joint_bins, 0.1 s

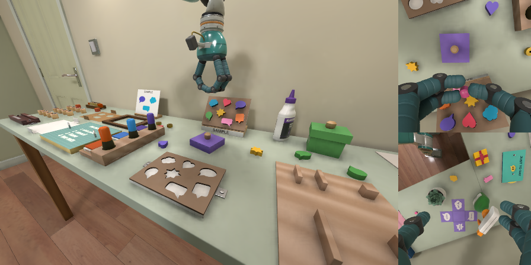R joints 116 111 -60 119 119 -107 39, 363 -375 305, 0 0 -100, 100 3 0, 100, tips 0 -59 146, 12 58 146, -12 58 147. L joints 133 98 -108 114 -76 79 132, 450 358 153, 0 0 -100, -4 100 0, 5, tips 0 13 129, 12 -7 130, -12 -12 131. Torso joints 379. Base. Head 49 23. Camera 156 70 198, 61 69 -39, 75 -66 0

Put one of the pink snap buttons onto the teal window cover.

128 128 128 128 128 128 128 203 128 128 128 128 128 128 128 128 128 128 128 128 128 128 128 128 5 128 128 128 128 128 128 128 128 128 128 128 122 119 128 128
